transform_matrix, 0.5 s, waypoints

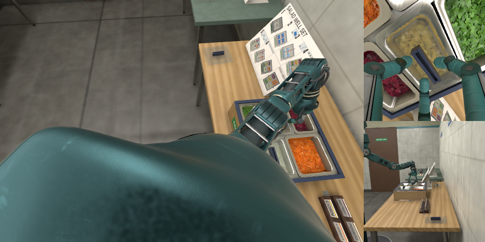R 577 -213 144, -3 7 -100, 44 89 5, 42, tips 0 -32 153, 24 14 152, -25 14 153. Base. Camera 82 29 781, 35 20 -91, 49 -87 0
matrix: -0.895 0.445 -0.030 0.577 0.442 0.894 0.069 -0.213 0.057 0.049 -0.997 0.144; gripper: 0.042; thumb: 0.000 -0.032 0.153; index: 0.024 0.014 0.152; middle: -0.025 0.014 0.153
base: 0.000 0.000 0.000

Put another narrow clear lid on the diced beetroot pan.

matrix: -0.800 0.556 0.224 0.619 0.588 0.802 0.108 -0.187 -0.120 0.218 -0.969 0.184; gripper: 0.038; thumb: 0.000 -0.027 0.153; index: 0.024 0.013 0.152; middle: -0.023 0.014 0.153
